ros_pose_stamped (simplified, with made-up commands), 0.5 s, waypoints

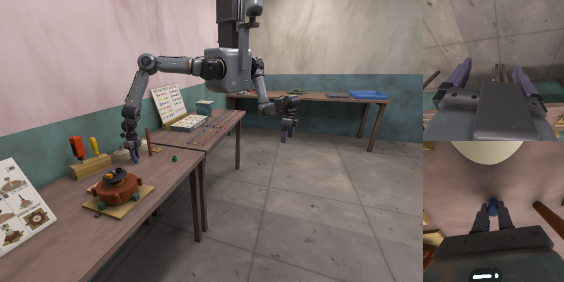R -200 -661 838, 0 0 -100, -37 93 0, 22. L 461 -44 949, 0 0 -100, 7 -100 0, 94. Base. Camera 890 -1097 1374, -65 66 -38, 72 70 -3
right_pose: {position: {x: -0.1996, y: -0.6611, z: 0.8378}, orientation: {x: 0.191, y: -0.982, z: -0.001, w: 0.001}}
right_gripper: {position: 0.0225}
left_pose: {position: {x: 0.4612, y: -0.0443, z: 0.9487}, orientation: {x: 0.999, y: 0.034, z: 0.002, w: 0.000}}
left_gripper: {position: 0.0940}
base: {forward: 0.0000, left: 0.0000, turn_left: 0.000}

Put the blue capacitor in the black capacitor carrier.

right_pose: {position: {x: -0.1594, y: -0.6905, z: 0.8769}, orientation: {x: 0.079, y: -0.997, z: 0.001, w: 0.001}}
right_gripper: {position: 0.0000}
base: {forward: -0.0001, left: 0.0000, turn_left: 0.000}
